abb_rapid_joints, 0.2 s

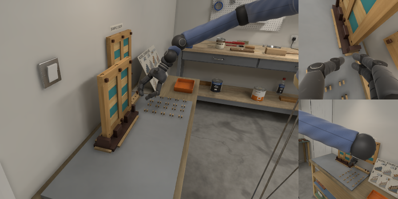R joints 61 66 -86 101 -33 -3 129, 789 -347 125, 41 47 -78, 91 -29 30, 20, tips 0 -22 177, 15 20 178, -15 20 178. Torso joints 881. Base. Camera 492 643 637, 23 -85 -46, -96 -28 4
MoveAbsJ [61.4,65.5,-86.4,101.3,-32.7,-2.9,128.6], vmax, fine, tool0;
g_MoveTo 19.8;
Set_thumb [0.0,-21.8,176.7];
Set_index [15.2,20.4,178.4];
Set_middle [-15.2,20.5,177.8];
Set_torso [881.0];
Set_base [0.0,0.0,0.0];

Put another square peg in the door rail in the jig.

MoveAbsJ [68.2,62.9,-89.7,95.1,-44.5,-0.5,117.4], vmax, fine, tool0;
Set_thumb [0.0,-21.7,176.7];
Set_index [15.2,21.0,178.3];
Set_middle [-15.2,19.7,177.8];
Set_torso [882.3];
Set_base [-0.1,0.0,0.0];
